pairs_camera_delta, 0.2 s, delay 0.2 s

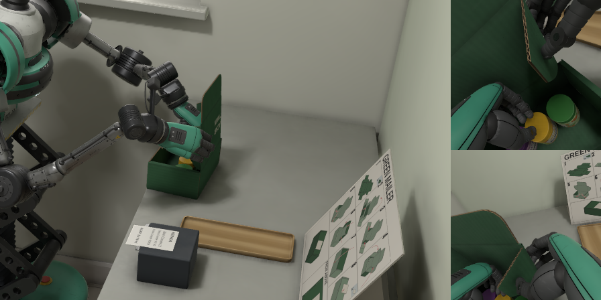R -77 -23 1853, 14 16 98, 96 21 -18, 30, tips 15 31 122, 21 74 125, 4 76 125, -13 75 122, -27 77 109. L -88 10 1981, -11 89 44, -95 -22 22, 12, tips 15 -33 125, 21 -60 126, 4 -59 126, -12 -59 122, -28 -61 109. Base. Camera 975, 11 -89 -45

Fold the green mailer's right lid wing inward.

R: position x=+16 y=-10 z=+18 rotation rx=+0.1 ry=-0.1 rz=+0.0 grip=-30 thumb thumb_x=+3 thumb_y=+23 thumb_z=-7 index index_x=+0 index_y=-21 index_z=-5 middle middle_x=+1 middle_y=-15 middle_z=-3 ring ring_x=+1 ring_y=-9 ring_z=-2 little little_x=+0 little_y=-9 little_z=+0 | L: position x=-1 y=+8 z=+5 rotation rx=+0.5 ry=-0.2 rz=+0.6 grip=+3 thumb thumb_x=+0 thumb_y=+1 thumb_z=+0 index index_x=+0 index_y=-2 index_z=+0 middle middle_x=+0 middle_y=-2 middle_z=+1 ring ring_x=+0 ring_y=+0 ring_z=+0 little little_x=+0 little_y=-1 little_z=+0 | base forward=+0 left=+0 turn_left=+0.0
